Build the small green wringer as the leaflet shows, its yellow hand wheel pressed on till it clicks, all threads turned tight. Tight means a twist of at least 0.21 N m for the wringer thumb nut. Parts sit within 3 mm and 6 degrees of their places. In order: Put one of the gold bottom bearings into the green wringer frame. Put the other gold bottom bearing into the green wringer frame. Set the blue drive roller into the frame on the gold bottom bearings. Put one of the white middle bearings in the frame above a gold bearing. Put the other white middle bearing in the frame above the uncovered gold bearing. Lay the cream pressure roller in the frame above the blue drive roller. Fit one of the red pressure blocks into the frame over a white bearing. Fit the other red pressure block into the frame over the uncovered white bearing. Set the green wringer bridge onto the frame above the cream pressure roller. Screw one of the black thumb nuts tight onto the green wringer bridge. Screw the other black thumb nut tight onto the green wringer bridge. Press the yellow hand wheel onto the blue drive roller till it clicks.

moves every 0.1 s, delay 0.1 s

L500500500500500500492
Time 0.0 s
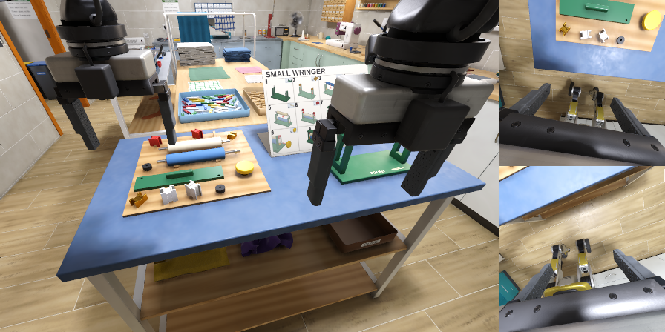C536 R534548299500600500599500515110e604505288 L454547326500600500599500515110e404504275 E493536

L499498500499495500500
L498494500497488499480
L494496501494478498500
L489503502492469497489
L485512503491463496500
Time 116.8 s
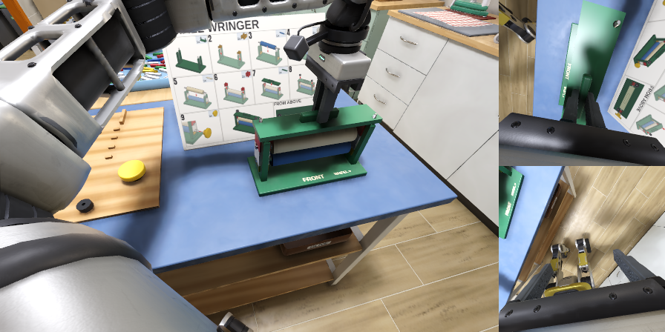C547 R571543265500600500586500449110e618500211 L534567344500600500474500597014e463520335 E532547

hold
L500500500500500500510
L500500500500500500508
hold
hold
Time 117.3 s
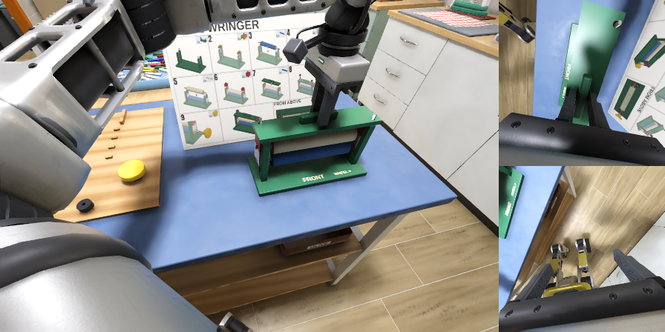C547 R571543265500600500586500449110e618500211 L534568344500600500474500597022e463520335 E532547

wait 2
L500488500500498500500
L496476500500494500505
L479472499501481500500
L458476500501468500506
L442484500500463500500
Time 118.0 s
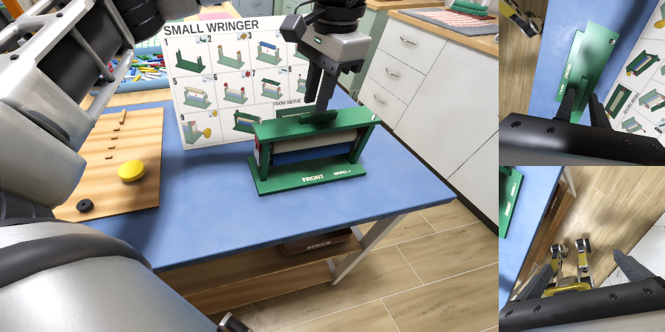C547 R571543265500600500586500449110e618500211 L528559344500600501456499590029e460517334 E532547

L435493499499464500500
L433499498499467500500e436504489
L432502498500469500504e436507483
L432504498500470500500e438512478
L432506499499470501500e441514473
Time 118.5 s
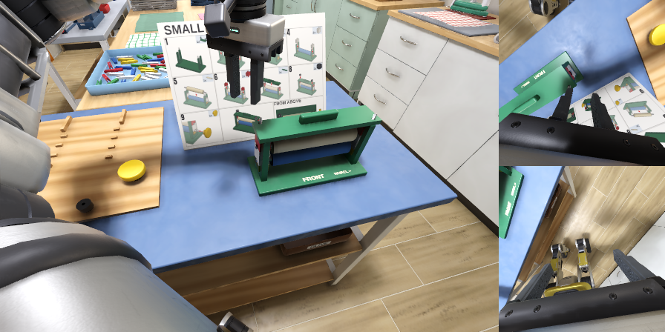C547 R571542265500600500586500449110e618500211 L494556342501600501412500547033e428517329 E532547

L432507499499471501500
L433508499499471501504
L432509499500472501500
L432510499500472500500
L433511499500472500500
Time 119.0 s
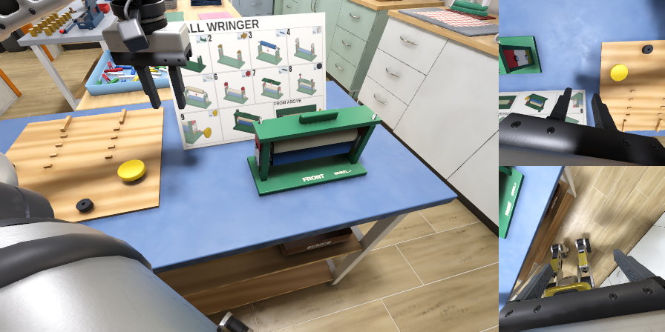C547 R571542265500600500586500449110e618500211 L458560341500600501400500496037e400527311 E532547

L433511499499473501503
L433512499499473501500
L434512499500473500500
L434513498500472500500e484500456
L434513498500472501504e486486456
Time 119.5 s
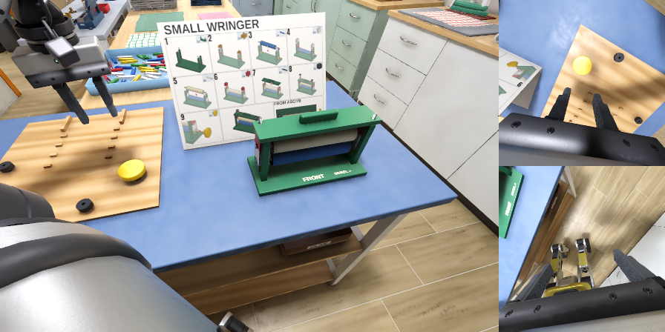C547 R571542265500600500586500449110e618500211 L423566339501600500415501447040e386538287 E532547

Re500500499 L434513499500472501500e490476460
L434513499500472501500e495476469
L434514500500472501500e497487476
L435516500501471501500e499495487
L435518500501470500500e499501494
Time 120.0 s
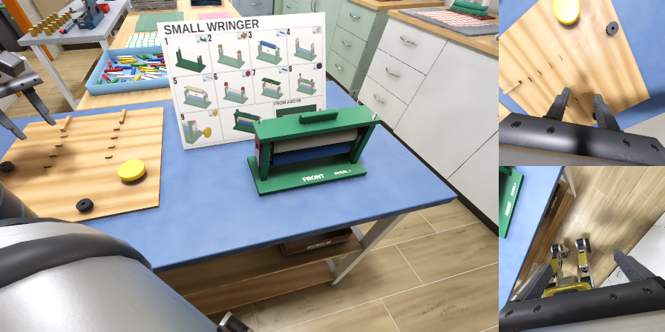C547 R571542265500600500586500449110e618500211 L388573338500600500453500412044e381529268 E532547

Re501502502 L436519499500468500500e500503500
L439520500500466500500e500503508
L445522499500466501500
L462519501500472501500
L479515501500479501500
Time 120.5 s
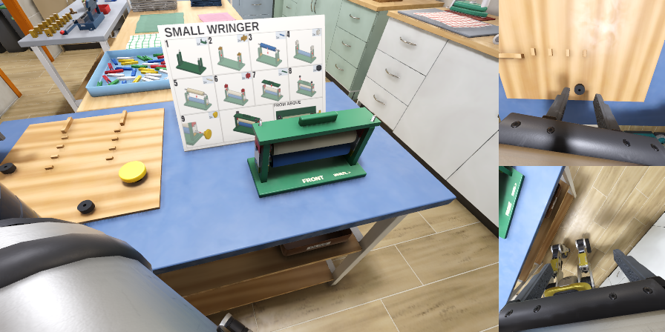C547 R571543265500600500586500449110e618501211 L356584336500600500511500401044e381531268 E532547

L493508502500489500500
L499503501500496500500
hold
hold
hold
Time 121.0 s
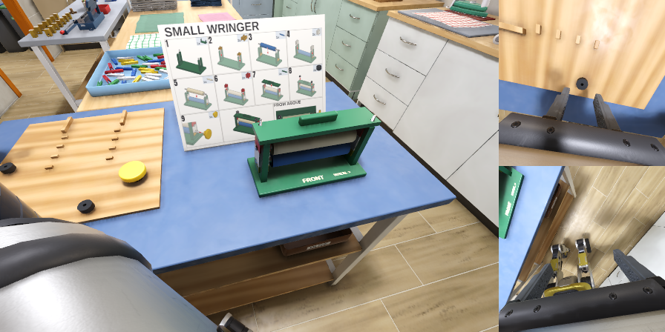C547 R571543265500600500586500449110e618501211 L352587337500600500526500403044e382531271 E532547

hold
L501511500
L502522500
L502527500
L501526501
L500522500501500500500
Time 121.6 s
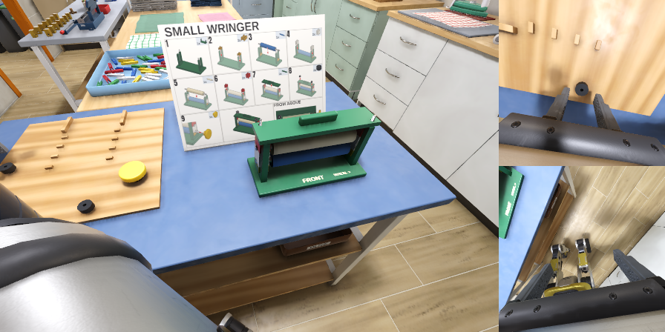C547 R571543265500600500586500449110e618501211 L353595337500600500525500403044e382532271 E532547

L500516500
L500508500
hold
hold
L500500500500500500469
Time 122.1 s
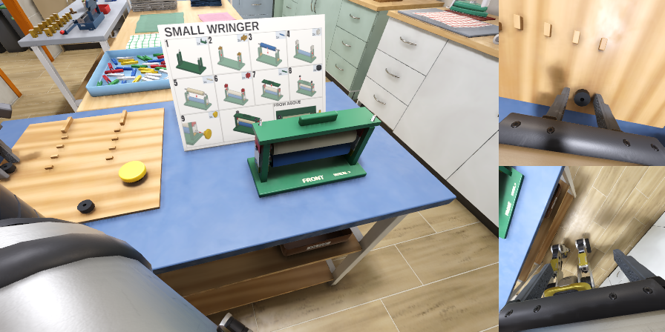C547 R571543265500600500586500449110e618501211 L353602337500600501525501403044e382534272 E532547

hold
hold
hold
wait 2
L501487500499501500500e500500498
L505473500499501499500e499497496
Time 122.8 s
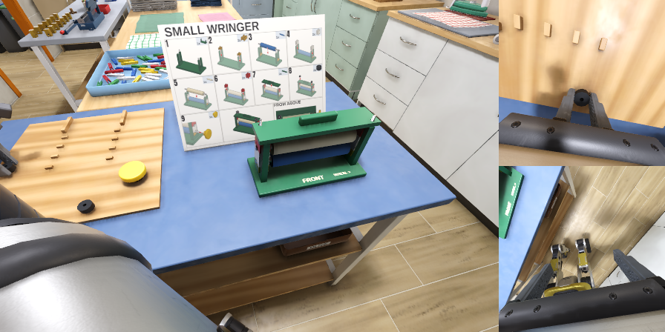C547 R571543265500600500586500449110e618501211 L353601337500600501525501403026e382534272 E532547

L523466500500503496500e498496491
L543465501501505493500
L557468502502505491500
L563474501501505489500
L566478501501505489500e499504495
